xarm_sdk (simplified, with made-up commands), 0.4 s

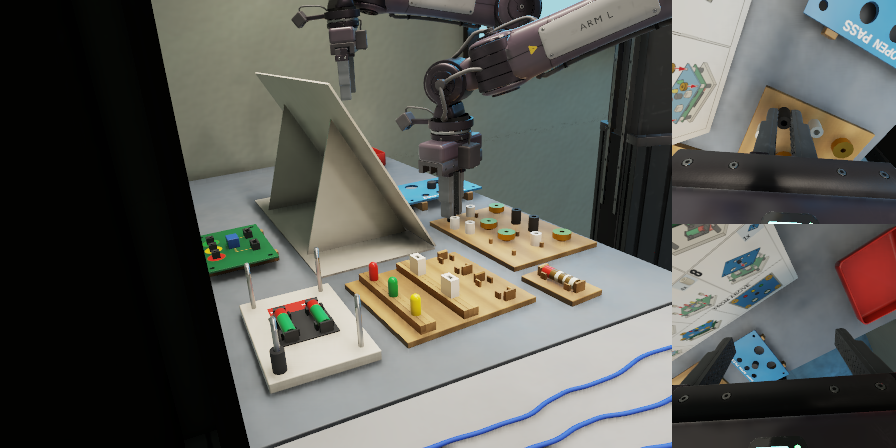R 429 -112 212, 0 0 -100, 0 -100 0, 110. L 249 132 31, 0 0 -100, -66 -75 0, 13. Base. Camera 334 938 322, 13 -93 -36, -99 -10 -9
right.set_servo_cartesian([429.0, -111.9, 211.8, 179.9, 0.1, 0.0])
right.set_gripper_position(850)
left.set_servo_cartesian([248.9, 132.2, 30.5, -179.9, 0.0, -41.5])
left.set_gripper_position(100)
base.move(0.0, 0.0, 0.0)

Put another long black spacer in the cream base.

right.set_servo_cartesian([429.0, -111.8, 211.9, 179.9, 0.1, 0.0])
left.set_servo_cartesian([248.8, 136.4, 66.9, -180.0, 0.4, -41.3])
left.set_gripper_position(0)
base.move(0.0, -0.1, 0.0)
